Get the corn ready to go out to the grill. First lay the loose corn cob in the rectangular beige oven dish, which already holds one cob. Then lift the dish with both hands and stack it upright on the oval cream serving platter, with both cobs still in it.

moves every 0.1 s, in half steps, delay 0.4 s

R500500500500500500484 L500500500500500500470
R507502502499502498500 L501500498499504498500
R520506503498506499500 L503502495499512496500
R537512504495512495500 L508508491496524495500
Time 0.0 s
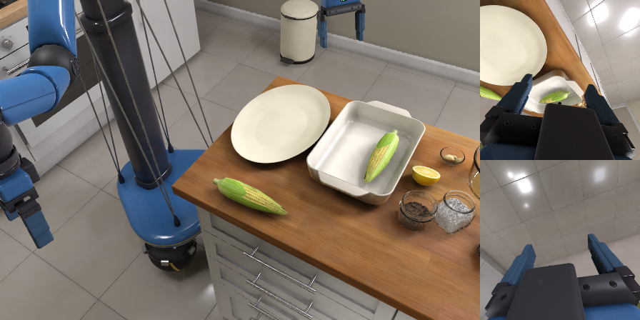C546 R397651361501599485574490434094e394624443 L562662512509596472598496519094e496638571

R556516507493518491500 L513512488493536491500
R575518516493524490500 L518516484492546486500
R591520522490530486500 L521518479490556480500
R601520527491534482500 L523520477490560478500
R604516535492534479500 L523520479488562474500
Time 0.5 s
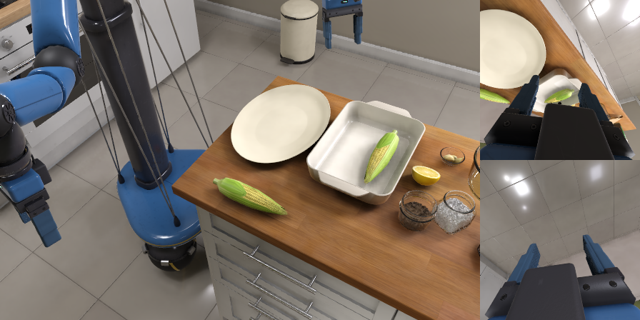C546 R402653361502598482569486430078e396625445 L563664511508595469600493506064e497638571

R604516543493534477500 L523520479487562470500
R602518550493536475500 L521518479487562468500
R599520555496536472500 L524516483486560466500
R597524562498534471500 L527516484486558465500
R592530567502534470500 L525516485487556460500
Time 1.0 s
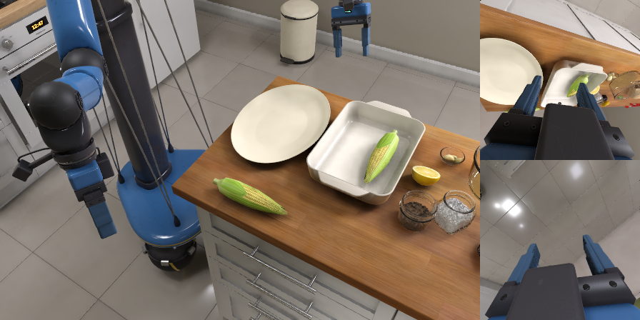C546 R426658367509596474546472416078e404633455 L568668506507590458588475461064e499636572

R590538574503536468500 L527518486488554458500
R586546582505536465500 L528518490487552456500
R581552587508534462500 L529516492489550453500
R574560591512534461500 L530516496490546451500
R567566595514534463500 L532514497491544448500
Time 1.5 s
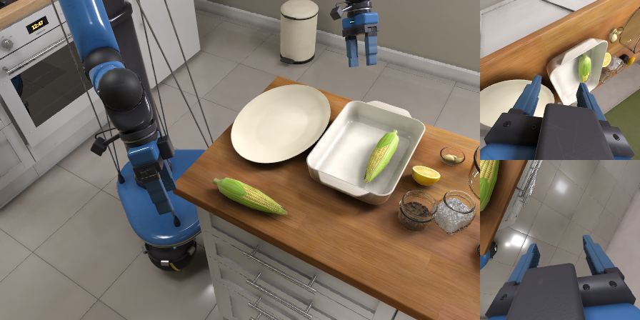C546 R456665385524590465502463407078e410643471 L576674500507581442536443426064e502635573

R557564590515530465500 L531514499492538450500
R543554577514524469500 L526512503494530458500
R530542560512518476500 L520510503499522467500
R520530542510512483500 L515506502499516475500
R511518524507508490500 L508504500500508485500
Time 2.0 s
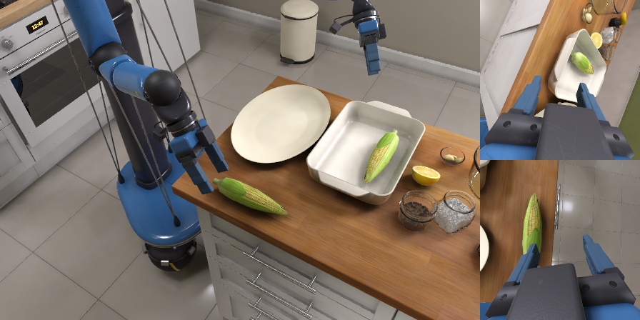C546 R476682410542583462461478410078e406651492 L585679498513570430473435429064e505633574

hold
L500498500500500500500
hold
hold
L498500501
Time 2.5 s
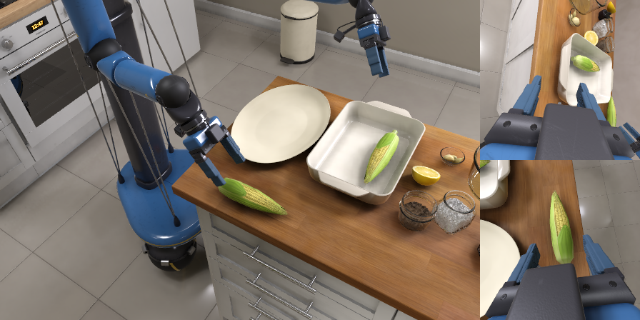C546 R483690422550578462447494416078e400654503 L589681499517566427448443437064e507632575

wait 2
Re500508500 L500498500e500508500
Le498514501
R500498500e502518499 Le498520501
Re501520498 L500498500e498522501
Re501524498 Le498526501
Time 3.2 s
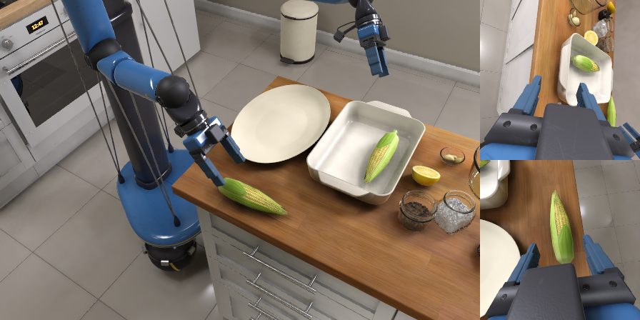C546 R483690422550578463447494416078e400654503 L589681499517566426448443437064e507633575

Re503528497 Le498530501
Re505532495 Le500532500
R500498500e505534495 Le500534500
Re506536492 Le502536499
Re508538491 Le502538499
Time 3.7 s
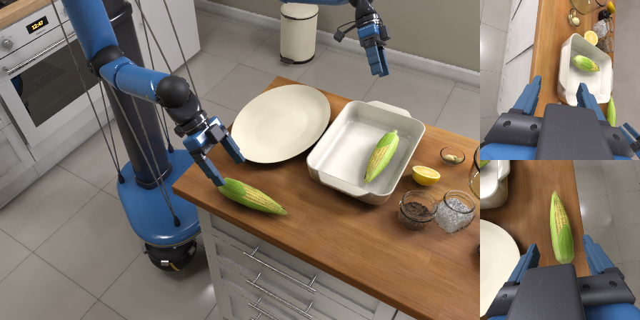C546 R483690422550578463447494416078e400659502 L589681499517566426448443437064e506638576

Re508538491 Le504538499
Re510538491 Le504536499
Re509538489 Le506536498
Re511538488 Le506536498
Re511538488 Le506534498
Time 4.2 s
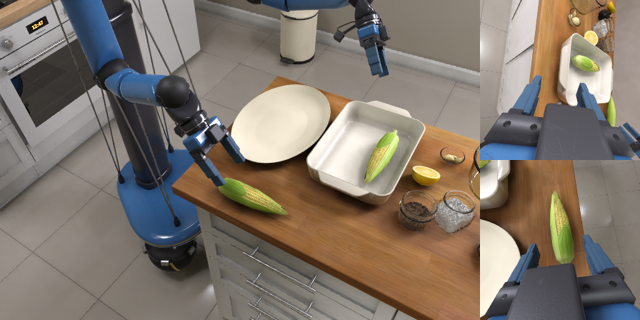C546 R483690422550578463447494416078e402668501 L589681499517566427448443437064e506648576

Re511536487 Le507534496
Re513536486 Le507532496
Re513536486 Le507532496
Re515536485 Le509532495
Re514536484 Le509532495
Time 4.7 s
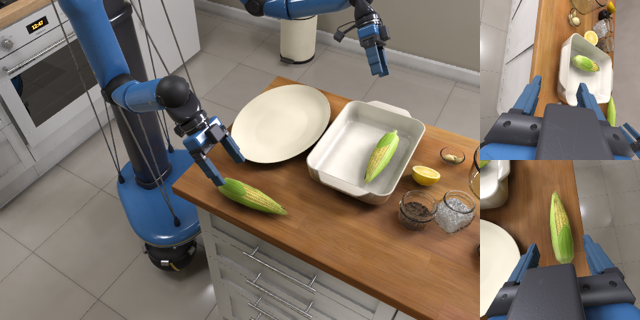C546 R483690422550578463447494416078e405679498 L589681499517566427448443437064e508658575

Re516534483 Le509532495
R500500500e515530485 Le509526495
Re511524488 Le508520498
Re508518491 L500500500e506516498
Re506514492 Le504512499
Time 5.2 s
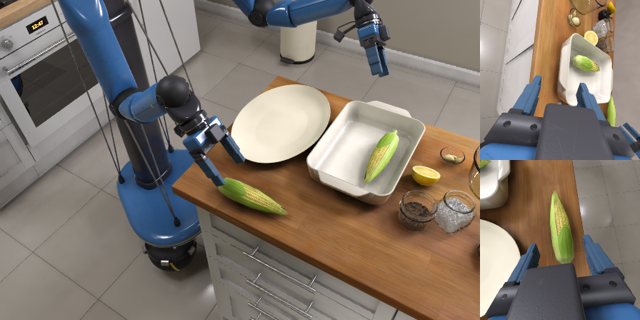C546 R483690422550578463447494416078e408689493 L589681499517566427448443437064e510667574

hold
R500502500e503508497 Le502506499
hold
hold
hold
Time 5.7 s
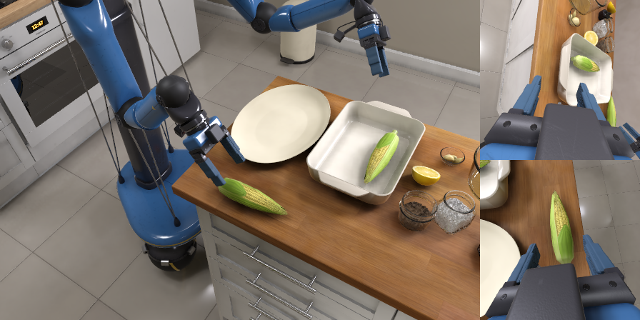C546 R483690422550578463447494416078e411695490 L589681499517566427448443437064e512672573

hold
R505508496
R514520490
R524532481
R528542475498498499500
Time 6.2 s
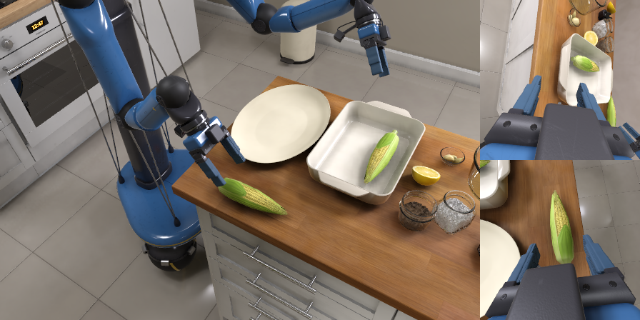C546 R483690422550578463447494416078e412695490 L589681499517566426448443437064e512673573

R525540478
R517536487500500500460
R510530491500500500460
R505524495499500498460
R502514499500500500460
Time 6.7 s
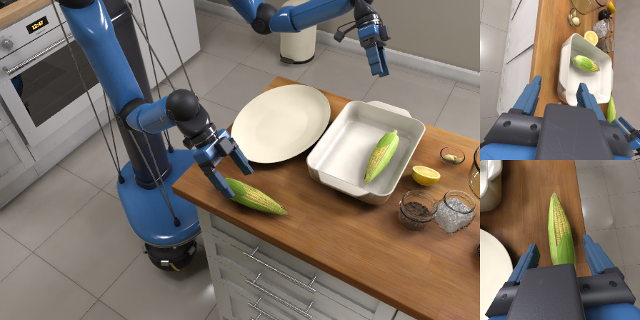C546 R488698418551578463447493415078e412695489 L589681499517566426448443437064e512673573

R500504500500500500460
R500500500500500500460
R500500500500500500490
R500500500500500500490
R500500500500500500490
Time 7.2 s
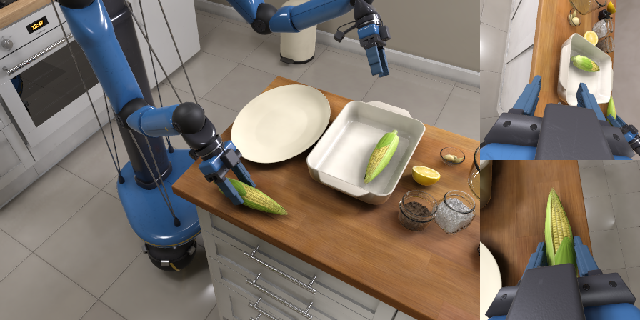C546 R490704416551578463447494415048e412695490 L589681499517566426448443437064e512673573

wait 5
R500486500
R500470500
R500448500
R503428503499498498500
R520416511499490498500
R541414519498478501500
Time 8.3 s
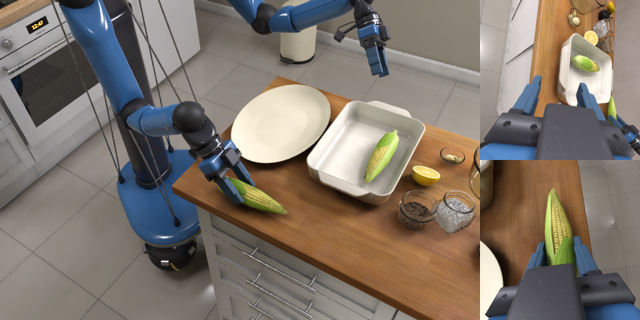C546 R490703416551578463447494415047e412695490 L589681499517566426448443437064e512673573

R565436529498466501500
R586462538500458500500
R593482542500452500500
R592492544499450498500
R589498543499452498500
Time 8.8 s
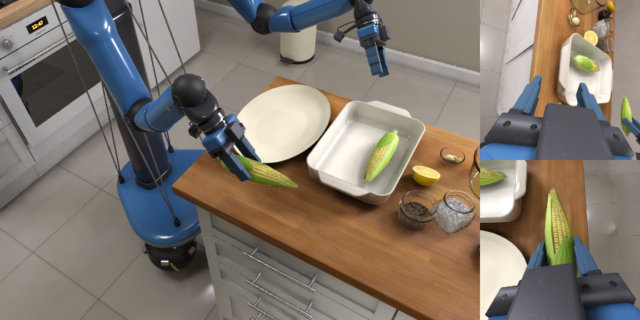C546 R497683419555577468458493410047e421691482 L589681499517566426448443437064e512673573

R590498545498452499500
R590496545498450499500
R589498543499450498500
R589498543499452498500
R587498544499452498500
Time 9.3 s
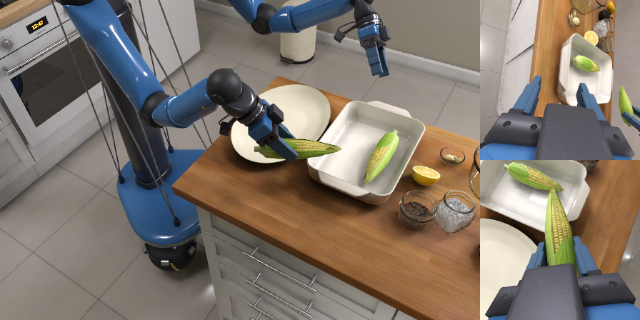C546 R522680430563578495501493400047e434682476 L589681499517566427448443437064e512673573

R582500541498454499500
R577508538498456499500
R566522533499464498500
R548536524499474498500
R527540513499484498500
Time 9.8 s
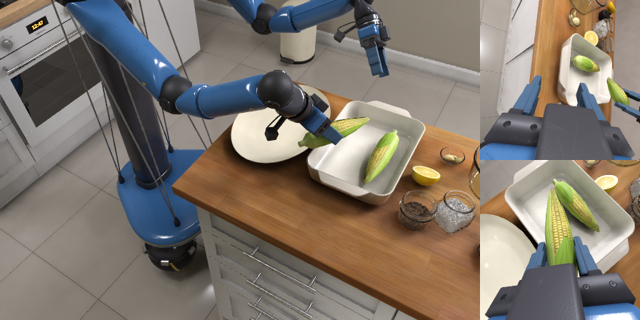C546 R547680442558577524547492412047e450667471 L589681499517566427448443437064e512673573

R507534502
R498520499
hold
hold
hold
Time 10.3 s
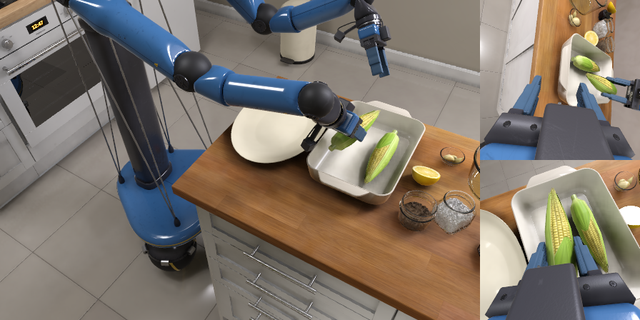C546 R560688449551577538568491427047e462648469 L589681499517566427448443437064e512673573

R500514500
R500530500
R498540499
R498544499
R498538499
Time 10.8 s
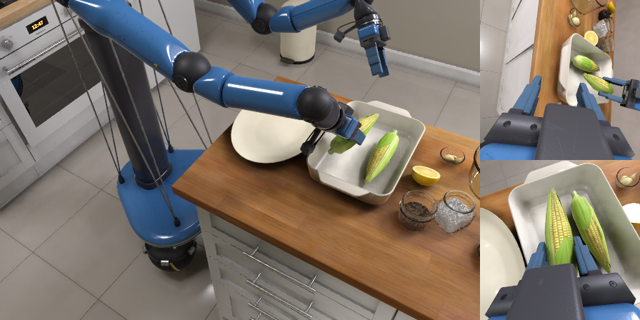C546 R560691449551577538568491427047e462649469 L589681499517566426448443437064e512673573

R500528500498500501512
R500514500
hold
R498502501
hold
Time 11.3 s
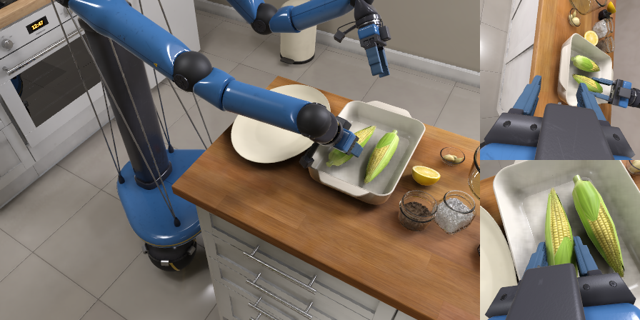C546 R560702449551577538568491427047e462648468 L589681499517566427448443437064e512673573

hold
hold
hold
R500486500
R500470500
R498450501
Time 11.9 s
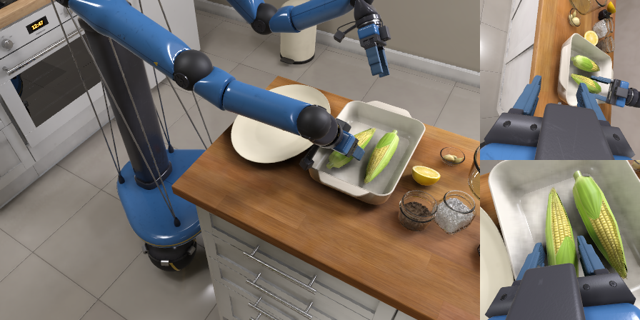C546 R560703449551578538568491427059e463647468 L589681499517566426448443437064e512673573

R496434499502504501500
R489426484511518501500
R481430470520530503500
R474454460526538503500
R474476453528544504500
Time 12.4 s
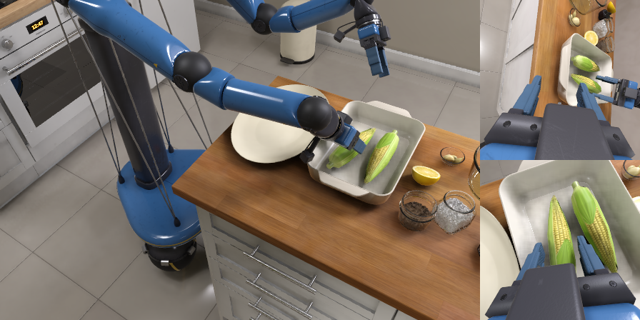C546 R560695449551578537568491427059e462649469 L589681499517566426448443437064e512673573

R472492452530546504500
R472496452528546504500
R472498454528546504500
R472498452528546504500
R472500452528546504500
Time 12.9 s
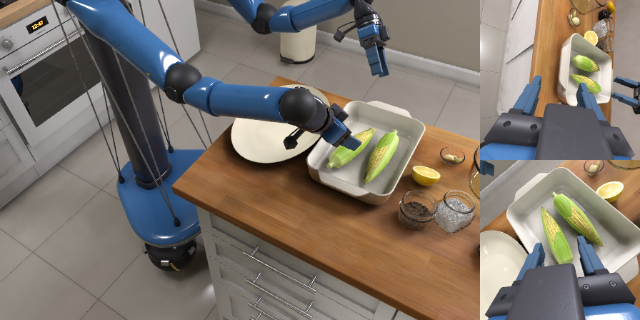C546 R554682439560572534540510409059e456655466 L589681499517566426448443437064e512673573

R471502450528544504500 L499500498
R469504449528544504500 L501504489
R469508449526544505500 L502510479
R472514452524540504500 L505518465
R476518459521534502500 L504522457
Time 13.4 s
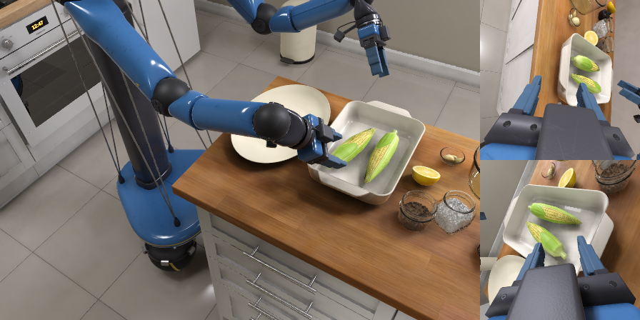C546 R546682426570567524497536407059e448662463 L589681499517566426448443437064e512673573

R480516468515526502500 L505518461
R486512481509516502500 L503514474
R493504491504508501500 L503506489
hold
hold
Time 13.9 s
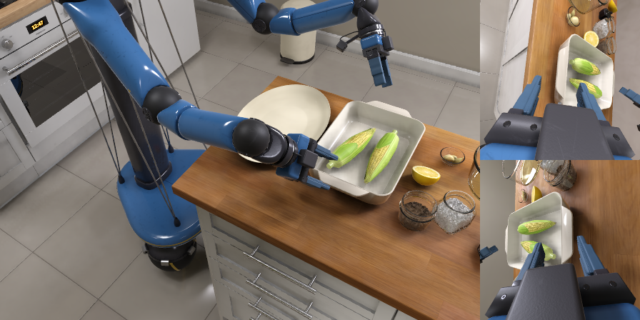C546 R539685413575565512464556425059e441667461 L590685490517566426448443437064e512671570

L498500501
R500502500500500500505 L499502498
R509508502 L501508489
R520516503 L505516480
R535528505 L507528467
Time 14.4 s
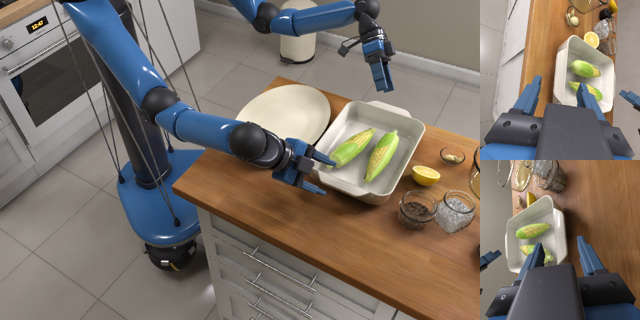C546 R538686411575565510459558429059e440668461 L591687488517566426448443437064e513670568

R545540506 L511538457
R543538506 L509536460
R535530507498500501460 L507530467500500500460
R526522505498500501460 L505522474499500498460
R520516503500500500460 L505516480499500498460
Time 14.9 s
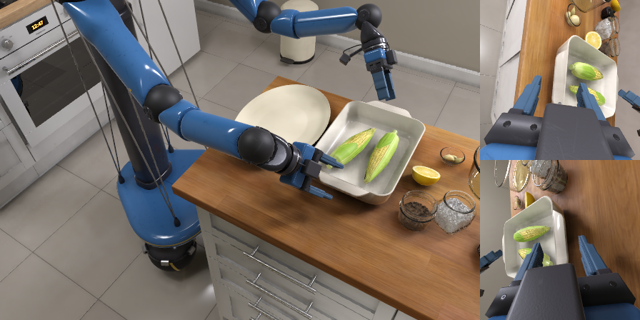C546 R543691412575565510459558429064e442666461 L592692482517566426448443437064e514668566

R511508501 L501508489
hold
R501498502500500500460 L500500500500500500460
R499498502500500500462 L500498500500500500460
L501500502
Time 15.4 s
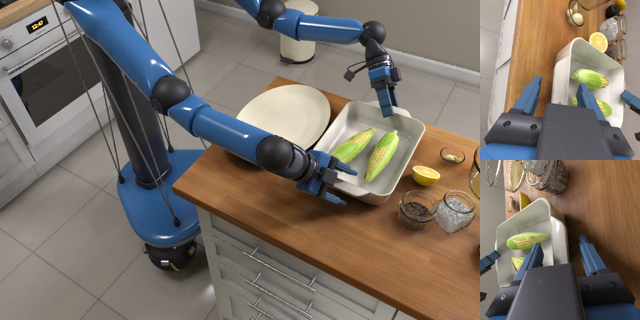C546 R551698413575566510459557429064e448660461 L594699474517565426448443437064e516662561

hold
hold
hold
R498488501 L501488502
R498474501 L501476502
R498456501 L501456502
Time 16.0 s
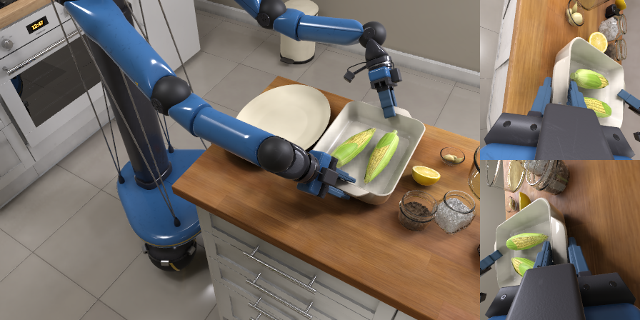C546 R552699413575565510459557429030e448659461 L594699474517565426448442437030e516661560

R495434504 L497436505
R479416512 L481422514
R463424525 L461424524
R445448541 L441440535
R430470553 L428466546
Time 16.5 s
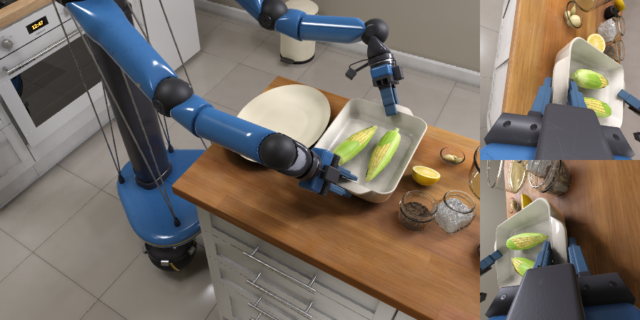C546 R552695412574566510459557429032e448660461 L595695474517566426448442437032e516662560

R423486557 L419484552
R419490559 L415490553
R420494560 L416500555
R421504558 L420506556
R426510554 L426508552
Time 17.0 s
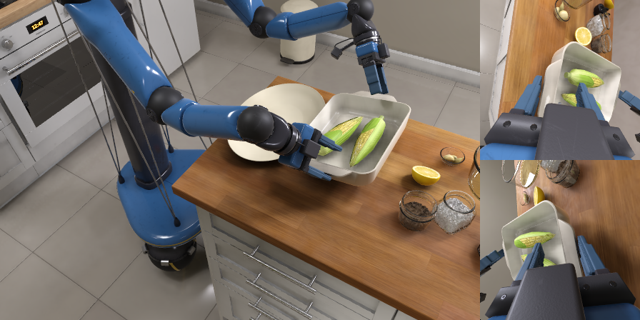C546 R540683421575566510459557429064e442670466 L582683482518566427448443436064e510671565

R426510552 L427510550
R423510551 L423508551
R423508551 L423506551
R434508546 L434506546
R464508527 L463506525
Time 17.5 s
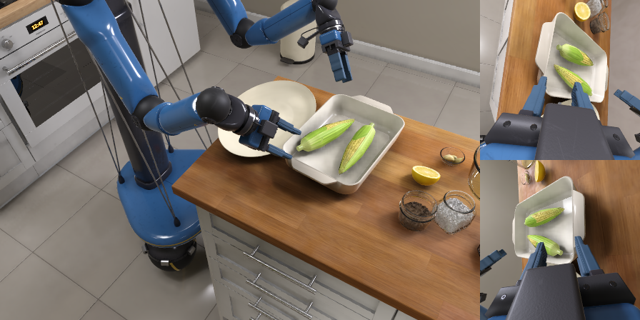C546 R519682436575565509459557429044e428685477 L561682497518565426447443437038e495686575

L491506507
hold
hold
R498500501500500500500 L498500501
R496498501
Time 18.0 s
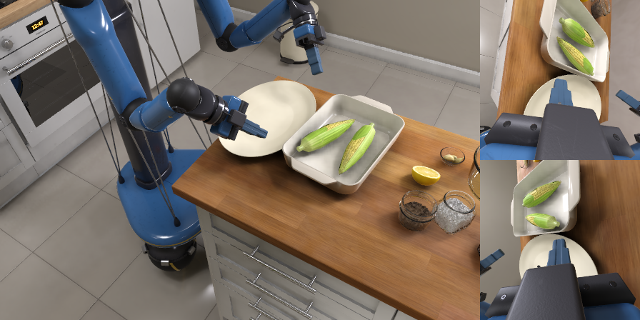C546 R504683446575565510460557429000e416693486 L546683507518565426447443437000e482694583

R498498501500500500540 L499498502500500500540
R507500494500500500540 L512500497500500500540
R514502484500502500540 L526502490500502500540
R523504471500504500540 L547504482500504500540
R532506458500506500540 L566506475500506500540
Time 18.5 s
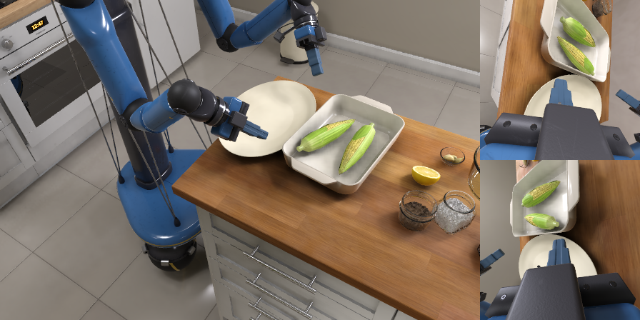C546 R504683446575565510459557429000e416693486 L546683507517565426447443437000e482694583

R540508445500506500540 L583506470500506500539
R546508437500508500540 L594506467500506500500
R544506437500508500500 L593506469500506500500
R539506447500508500500 L582506473500506500500
R528504461 L561504480499504498500
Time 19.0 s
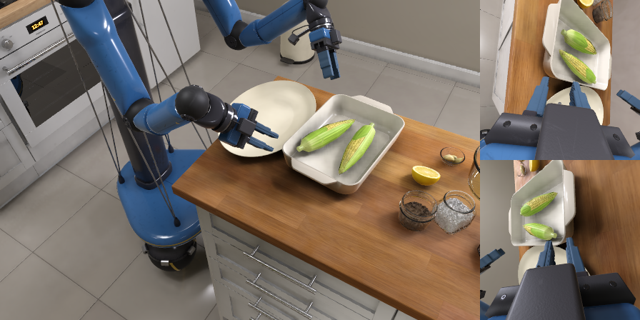C546 R510684438575565508457557430031e419691483 L558685502514565426445443439046e489690580

R518502474498504499500 L540500487499502498500
R509500487 L521500494
R501500498
L500498500500500500500
hold
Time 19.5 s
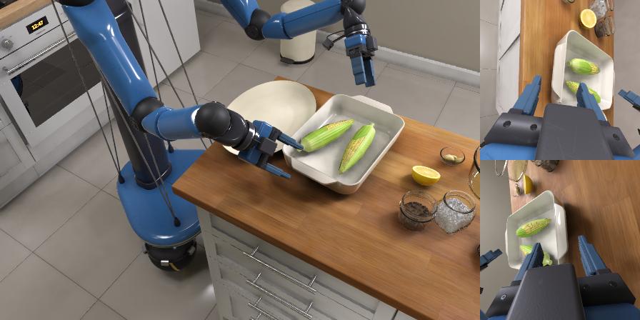C546 R521686424576565504454558433063e427685474 L580687495510565425442443442064e506678573

hold
R508506500 L500506492
R519514501 L501516483
R532526501 L503528468
R542538502 L506538457
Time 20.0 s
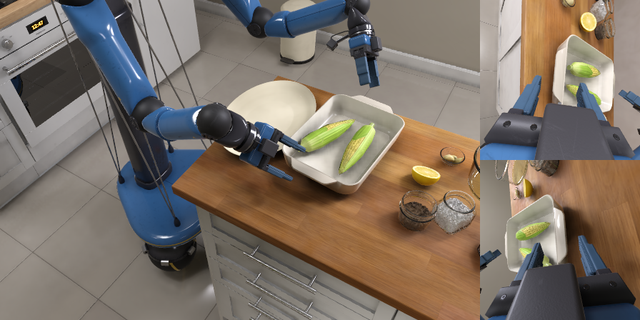C546 R521686423576565502453557433063e428684474 L581686494510565425442443442064e509676572

R544538502 L506538457
R538532502500500500460 L504532463500500500460
R530524502500500500460 L502524472500500500460
R521518502500500500460 L500518479499500498460
R511510501 L501508487
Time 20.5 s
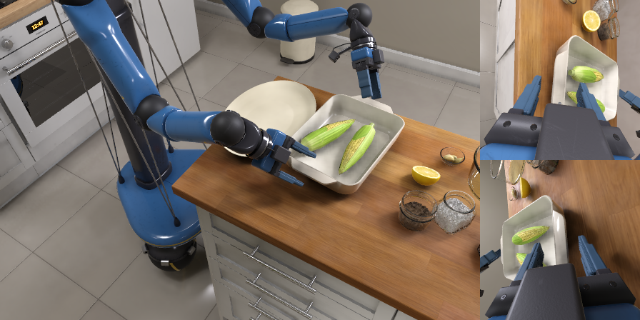C546 R529693424576565503453557433063e430683474 L582693487510565425442443442064e509674569

R502502501500500500460 L501502496500500500460
R500498500500500500462 L500500500500500500462
L498500501500500500500
hold
hold
